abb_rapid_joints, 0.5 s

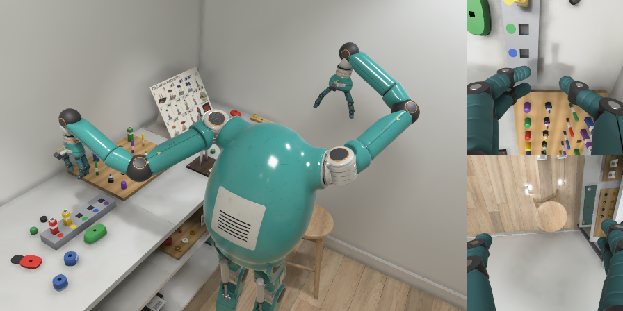R joints 116 52 -52 99 119 -115 -6, 361 -89 1233, 0 0 -100, 0 100 0, 126, tips 0 -75 146, 12 74 147, -12 74 147. L joints -61 23 97 82 -109 108 0, -336 636 983, 1 7 -100, -4 100 7, 34, tips 0 26 145, 12 -25 147, -12 -25 147. Torso joints 475. Base. Camera -1093 -430 1896, 74 39 -55, 52 -85 9
T_ROB_R: MoveAbsJ [115.9,51.6,-52.4,99.0,119.2,-114.9,-6.0], vmax, fine, tool0;
T_ROB_R: g_MoveTo 126.1;
T_ROB_R: Set_thumb [0.0,-74.9,145.6];
T_ROB_R: Set_index [11.5,73.6,146.7];
T_ROB_R: Set_middle [-11.5,73.6,146.7];
T_ROB_L: MoveAbsJ [-61.4,22.8,96.9,81.7,-109.4,108.5,0.4], vmax, fine, tool0;
T_ROB_L: g_MoveTo 33.7;
T_ROB_L: Set_thumb [0.0,25.7,145.2];
T_ROB_L: Set_index [11.5,-25.0,146.7];
T_ROB_L: Set_middle [-11.5,-25.2,147.0];
Set_torso [474.7];
Set_base [0.0,0.0,0.0];

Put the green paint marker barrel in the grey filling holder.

T_ROB_R: MoveAbsJ [116.2,51.7,-52.3,99.0,119.3,-115.0,-5.9], vmax, fine, tool0;
T_ROB_L: MoveAbsJ [-54.2,31.2,93.2,90.5,-111.5,110.1,17.8], vmax, fine, tool0;
T_ROB_L: g_MoveTo 33.8;
T_ROB_L: Set_thumb [0.0,25.8,145.1];
T_ROB_L: Set_index [11.5,-25.1,146.7];
T_ROB_L: Set_middle [-11.5,-25.3,146.9];
Set_base [0.1,-0.1,0.0];
